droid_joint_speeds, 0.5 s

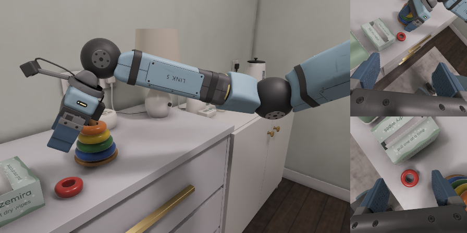R joints 56 2 -56 75 -129 74 -8, 674 113 1002, 24 48 -84, 90 -44 0, 77. L joints 19 42 2 129 -103 82 -4, 503 307 1164, 50 -65 -57, -73 -67 12, 94. Torso joints 358. Camera 222 276 1195, 62 -70 -34, -75 -67 0

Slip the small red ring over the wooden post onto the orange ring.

[-0.07, -0.03, -0.08, -0.24, 0.19, -0.17, -0.51, 0.19, 0.00, 0.00, 0.00, 0.00, 0.00, 0.00, 0.00, 0.00, 0.000]
